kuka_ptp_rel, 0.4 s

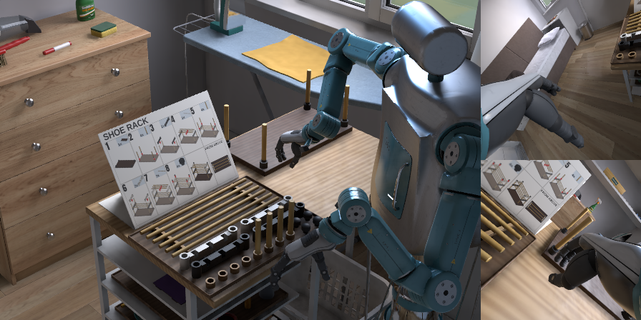R joints 52 81 -100 133 7 -88 133, 297 -435 80, 9 -13 -99, 55 -82 15, 27, tips 15 26 124, 24 68 125, 6 68 126. L joints 22 28 3 128 28 -106 15, 444 310 234, 0 0 -100, -100 0 0, 96, tips 15 12 123, 21 -106 124, 4 -106 125. Torso joints 389. Base. Camera 811 1601 1362, -15 -84 -52, -98 17 0

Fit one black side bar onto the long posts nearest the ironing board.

R: PTP_REL {A1 5.19, A2 -17.51, A3 0.34, A4 -3.13, A5 1.70, A6 -9.78, A7 -5.58}
R: GRIP(27.1)
